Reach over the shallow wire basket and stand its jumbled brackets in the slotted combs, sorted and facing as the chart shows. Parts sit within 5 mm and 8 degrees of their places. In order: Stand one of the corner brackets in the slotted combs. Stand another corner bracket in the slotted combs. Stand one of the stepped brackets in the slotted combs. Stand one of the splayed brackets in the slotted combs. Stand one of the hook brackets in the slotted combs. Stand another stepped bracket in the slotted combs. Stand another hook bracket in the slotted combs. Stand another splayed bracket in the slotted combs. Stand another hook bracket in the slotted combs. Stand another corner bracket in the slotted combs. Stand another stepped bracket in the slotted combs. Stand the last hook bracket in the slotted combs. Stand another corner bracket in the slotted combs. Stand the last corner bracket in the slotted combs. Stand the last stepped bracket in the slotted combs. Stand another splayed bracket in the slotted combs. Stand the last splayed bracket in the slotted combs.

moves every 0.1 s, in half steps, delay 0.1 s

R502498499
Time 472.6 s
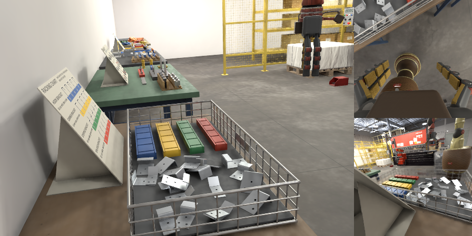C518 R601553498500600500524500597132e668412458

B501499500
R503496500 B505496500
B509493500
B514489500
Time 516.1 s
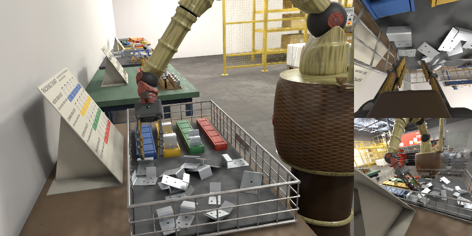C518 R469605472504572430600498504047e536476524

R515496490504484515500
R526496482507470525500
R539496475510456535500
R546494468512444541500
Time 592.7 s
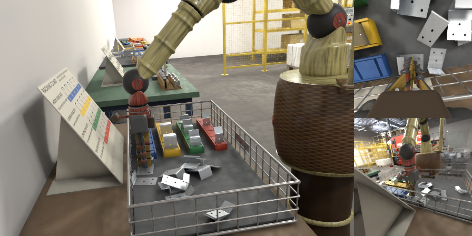C518 R462618477499600500503500400000e539480501

R504510502
R506502501
R512502503
R524502504
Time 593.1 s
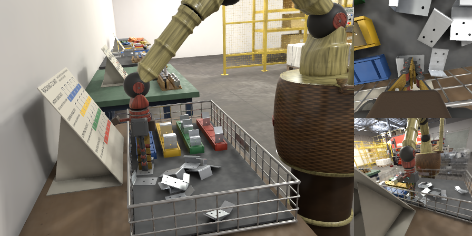C518 R462620477499600500503500400000e539482501

R532502505
R536502507
R535502508500500500500
R528502506
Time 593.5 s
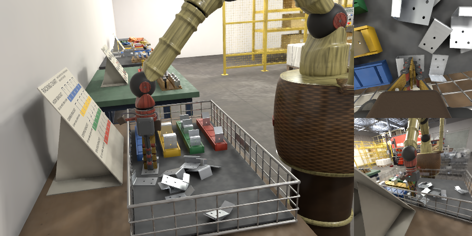C518 R467620478498600500503500400000e541479502

R521502504
hold
hold
hold
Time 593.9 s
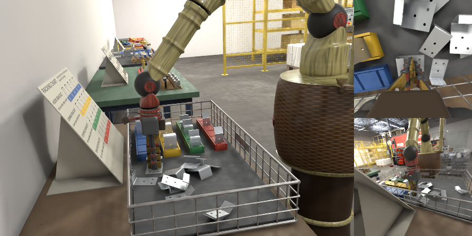C518 R469620478498600500503500400000e543477502

R507492502
R507480502
R504450505498506501500
R502426506497516500540
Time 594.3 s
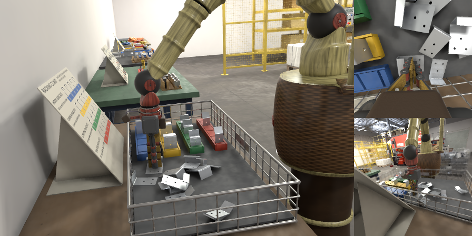C518 R470618478499600500502500400000e543476502

R504432512492540496540
R505458516487564490540
R503482520484578487540
R498490520486580488540
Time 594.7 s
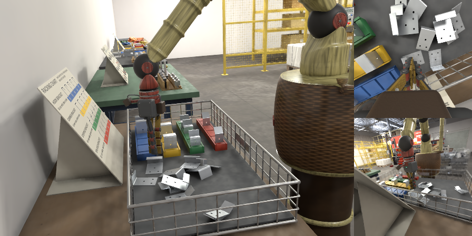C518 R471607481501600493468494406000e546467506

R502494519486580488540
R502492519484578487540
R502494519483578485540
R498494520483576485540
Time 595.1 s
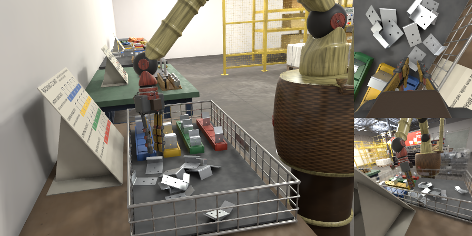C518 R470606485503598480420490441029e545466512

R496494518485572484538
R497494515486564486500
R499494511489546489500
R501494507492528493500
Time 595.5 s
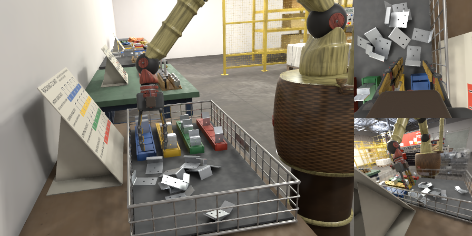C518 R469606488501595469401497488065e544466519

R501496504498514497500
hold
R503496500
hold
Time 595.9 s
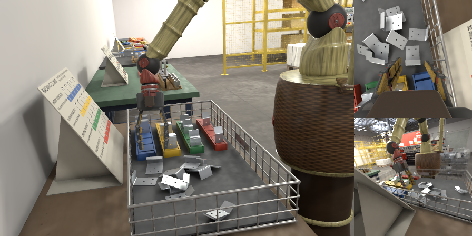C518 R469606489500594467400499498072e544466520

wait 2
R504508502
R504520502
R504530502
R501530502
